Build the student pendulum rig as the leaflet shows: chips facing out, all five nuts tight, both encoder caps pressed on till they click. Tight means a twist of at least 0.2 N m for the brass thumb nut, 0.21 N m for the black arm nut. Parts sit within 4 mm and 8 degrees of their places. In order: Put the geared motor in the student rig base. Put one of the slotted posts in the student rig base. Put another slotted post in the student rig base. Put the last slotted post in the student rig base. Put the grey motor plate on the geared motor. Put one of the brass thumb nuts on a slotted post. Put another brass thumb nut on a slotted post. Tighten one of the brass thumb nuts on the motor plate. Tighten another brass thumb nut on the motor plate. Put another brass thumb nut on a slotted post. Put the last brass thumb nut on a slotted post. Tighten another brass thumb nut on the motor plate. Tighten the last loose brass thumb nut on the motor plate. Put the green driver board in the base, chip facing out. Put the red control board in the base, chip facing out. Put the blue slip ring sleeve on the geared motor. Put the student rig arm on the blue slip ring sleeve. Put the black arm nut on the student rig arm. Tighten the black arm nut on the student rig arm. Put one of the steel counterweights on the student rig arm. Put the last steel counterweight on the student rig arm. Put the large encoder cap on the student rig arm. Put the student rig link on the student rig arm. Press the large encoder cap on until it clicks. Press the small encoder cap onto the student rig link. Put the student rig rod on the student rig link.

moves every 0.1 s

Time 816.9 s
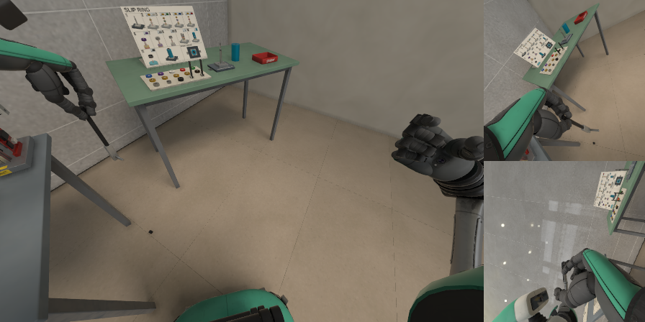C548 R571529292432444453446495584017t515524624i515570626m507543574r490540566l478539559e585597219 L421549321500600500502500400000t515460624i523446625m506444625r490457557l478459552e375520226 E488534

B549445555
B549445555
Li500502499 B549445555
Lt499493498m499506497r500499499 B548445554
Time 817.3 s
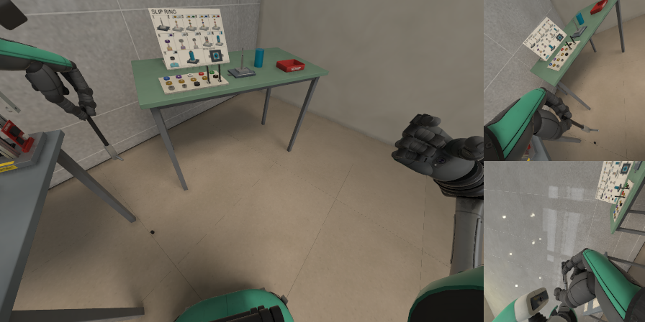C548 R571529292432444453446495584017t515524624i515570626m507543574r490540566l478539559e585597219 L421549321500600500502500400000t515460624i523447625m506444625r490457557l478458551e375520226 E488534

B548445554
B547447553
B546449551
Lt499493497 B543450549
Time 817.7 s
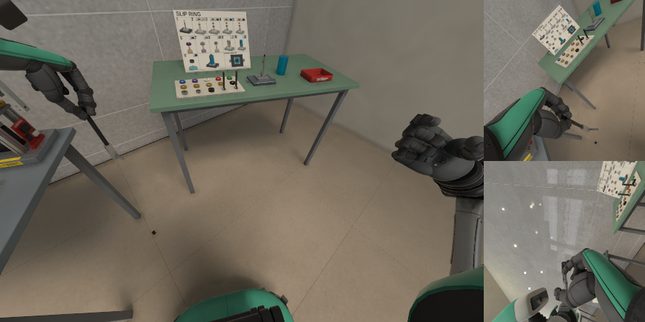C549 R571529292432444453446495584017t515524624i515570626m507543574r490540566l478539559e585597219 L421549321500600500502500400000t515460624i523447624m506445625r490457556l478458551e375520226 E488534

B542452547
Lt499492497 B540455545
Lm500506497 B537457542
Li499502499 B534460540
